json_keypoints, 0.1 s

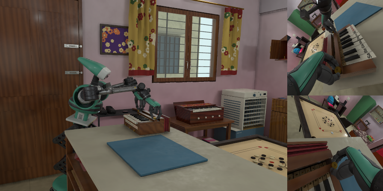R 616 -401 116, -1 0 -100, 94 -34 -1, 17, tips 15 31 124, 24 62 125, 6 65 125, -10 40 60, -21 39 54. L 492 -161 120, 1 1 -100, -69 72 0, 17, tips 15 -30 124, 24 -62 126, 6 -60 125, -10 -40 62, -21 -39 56. Base. Camera 622 -1916 466, -6 99 -13, 100 6 2
{"right": {"points": [617.3, -401.2, 235.5, 598.6, -394.8, 115.7, 633.5, -407.5, 115.4], "thumb": [15.1, 31.2, 123.6], "index": [23.9, 61.8, 124.7], "middle": [5.6, 64.9, 125.2], "ring": [-9.8, 40.0, 60.5], "little": [-20.7, 39.3, 54.4]}, "left": {"points": [490.8, -162.4, 240.4, 479.3, -148.0, 120.4, 504.7, -174.6, 120.4], "thumb": [14.9, -29.6, 123.8], "index": [24.2, -62.5, 126.0], "middle": [6.4, -60.2, 124.6], "ring": [-9.7, -40.2, 62.4], "little": [-20.6, -39.2, 56.5]}, "base": [0.0, 0.0, 0.000]}

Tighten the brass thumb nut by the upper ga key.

{"right": {"points": [618.4, -402.2, 236.0, 609.9, -393.2, 116.1, 624.8, -409.8, 115.9], "thumb": [16.0, 42.9, 120.1], "index": [22.9, 56.4, 123.0], "middle": [5.4, 56.9, 122.2], "ring": [-9.9, 40.2, 59.2], "little": [-20.8, 39.4, 53.8]}, "left": {"points": [490.3, -161.0, 239.9, 487.1, -150.4, 119.9, 493.5, -171.2, 119.9], "thumb": [16.2, -40.5, 121.1], "index": [22.5, -51.5, 123.0], "middle": [6.3, -54.2, 122.6], "ring": [-9.7, -40.2, 59.4], "little": [-20.0, -39.2, 54.3]}, "base": [-0.1, 0.0, 0.000]}
